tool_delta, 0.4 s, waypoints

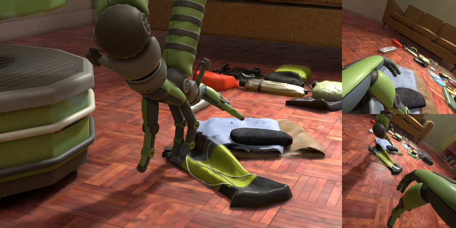R -8 347 906, 0 100 0, 66 0 75, 77, tips 15 -4 144, 23 88 144, 6 88 144. L 174 425 1475, 82 53 24, 28 0 -96, 96, tips 15 14 145, 23 -96 144, 6 -97 144. Camera 552, 1 29 96, 100 -3 0

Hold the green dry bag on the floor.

R500500500500500500499t500498499i500500500m500500500 L452496568496500503501t500500500i500500500m500500500
